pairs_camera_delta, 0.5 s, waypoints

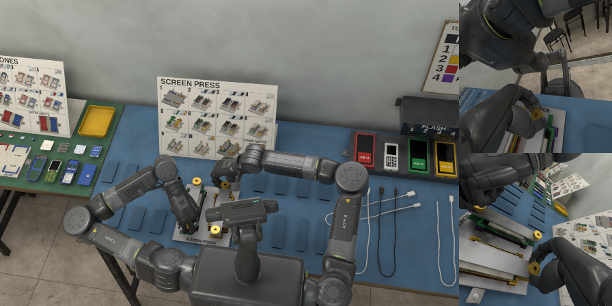R -16 109 1838, 6 57 82, -91 -31 28, 20, tips 9 28 124, 24 61 125, 7 65 125, -10 42 56, -22 42 51. L -146 235 1757, 5 57 82, -51 -69 51, 18, tips 22 -31 124, 24 -63 124, 4 -65 125, -10 -42 57, -22 -42 51. Base. Camera 1635, -6 -57 -82

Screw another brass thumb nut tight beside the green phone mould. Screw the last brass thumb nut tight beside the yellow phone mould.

R: position x=-1 y=-1 z=+1 rotation rx=+1.0 ry=+6.3 rz=+9.0 grip=-14 thumb thumb_x=+14 thumb_y=+30 thumb_z=-12 index index_x=-3 index_y=-13 index_z=-5 middle middle_x=-1 middle_y=-15 middle_z=-7 ring ring_x=+0 ring_y=+0 ring_z=+0 little little_x=+1 little_y=-1 little_z=+1 | L: position x=+1 y=+0 z=+0 rotation rx=+0.5 ry=+6.4 rz=+8.8 grip=-18 thumb thumb_x=-10 thumb_y=-26 thumb_z=-10 index index_x=-2 index_y=+10 index_z=-3 middle middle_x=+1 middle_y=+12 middle_z=-6 ring ring_x=+0 ring_y=+0 ring_z=+0 little little_x=+0 little_y=+0 little_z=+0 | base forward=+0 left=+0 turn_left=+0.0
